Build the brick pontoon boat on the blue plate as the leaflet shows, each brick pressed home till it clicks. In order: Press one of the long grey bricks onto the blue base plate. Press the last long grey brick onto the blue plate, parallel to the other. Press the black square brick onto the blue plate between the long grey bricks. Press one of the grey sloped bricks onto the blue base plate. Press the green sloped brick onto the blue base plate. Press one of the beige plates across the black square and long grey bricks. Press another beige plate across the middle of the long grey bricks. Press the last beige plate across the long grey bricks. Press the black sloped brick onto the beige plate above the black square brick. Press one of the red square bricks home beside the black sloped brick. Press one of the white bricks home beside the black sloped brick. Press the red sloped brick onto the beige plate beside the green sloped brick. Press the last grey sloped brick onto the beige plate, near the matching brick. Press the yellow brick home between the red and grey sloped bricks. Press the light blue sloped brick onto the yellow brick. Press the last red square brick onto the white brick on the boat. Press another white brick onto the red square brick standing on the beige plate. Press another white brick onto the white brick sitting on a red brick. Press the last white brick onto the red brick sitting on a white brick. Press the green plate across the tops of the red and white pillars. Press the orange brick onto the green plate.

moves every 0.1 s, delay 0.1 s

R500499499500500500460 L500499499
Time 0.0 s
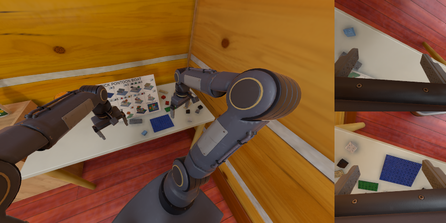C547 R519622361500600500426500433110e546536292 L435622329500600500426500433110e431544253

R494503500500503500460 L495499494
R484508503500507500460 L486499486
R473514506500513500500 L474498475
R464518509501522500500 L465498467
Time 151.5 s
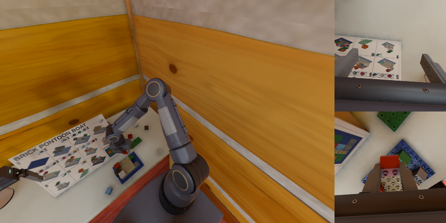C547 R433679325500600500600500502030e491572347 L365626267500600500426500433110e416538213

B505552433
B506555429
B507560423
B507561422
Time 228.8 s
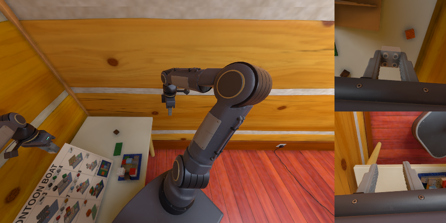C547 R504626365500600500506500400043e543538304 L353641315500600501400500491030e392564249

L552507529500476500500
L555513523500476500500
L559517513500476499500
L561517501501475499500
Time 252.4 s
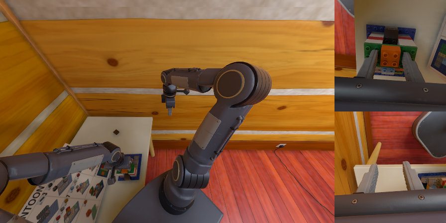C547 R504626366500600500506500400043e543538304 L441671297500600499400500497043e419549256

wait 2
L500488498500500500527
L500475496
L501466486
L502463474
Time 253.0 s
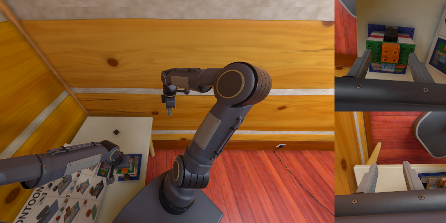C547 R504626365500600500506500400043e543538304 L441665297500600499400500497070e419546251

L502465467
L502472467
L502484473
L501495481
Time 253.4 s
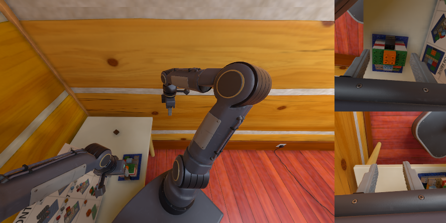C547 R504626366500600500506500400043e543538304 L442650283500600500400500497070e419538229

L500499490
hold
hold
L501500499
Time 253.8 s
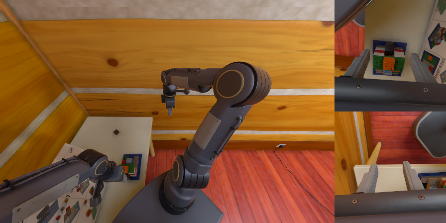C547 R504626366500600500506500400043e543538304 L442649280500600499400500497070e419537227

hold
hold
hold
hold
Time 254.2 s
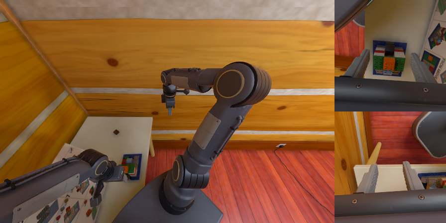C547 R504626366500600500506500400043e543538304 L442649280500600499400500497070e419537227

hold
hold
hold
hold
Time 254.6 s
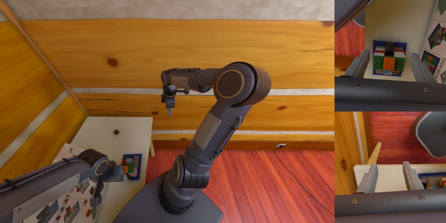C547 R504626366500600500506500400043e543538304 L442649280500600499400500497070e420537227

done
